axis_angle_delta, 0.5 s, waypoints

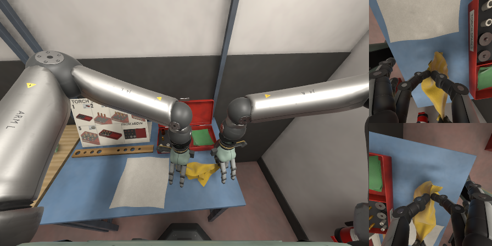R 407 -159 137, -1 0 -100, -94 -34 1, 0, tips 0 -9 145, 23 78 145, 0 8 147, -23 77 146. L 393 15 137, 0 1 -100, 97 -23 0, 0, tips 0 9 145, 23 -78 145, 0 -6 147, -23 -78 145. Base. Head 0 45. Camera 137 -1 668, 70 0 -71, 0 -100 0

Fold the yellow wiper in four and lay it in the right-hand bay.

right position: -0.6 -0.1 4.3; rotation: -0.06 0.08 -1.00 6.4; thumb: 0.0 1.0 -0.5; index: 0.0 0.0 0.0; middle: 0.0 -1.6 -0.7; ring: 0.0 0.1 0.0
left position: -0.5 0.6 4.4; rotation: 0.00 0.01 1.00 8.3; thumb: 0.0 -1.0 -0.4; index: 0.0 -0.1 0.0; middle: 0.0 1.7 -0.8; ring: 0.0 0.0 0.0
base: 0.0 0.0 0.0
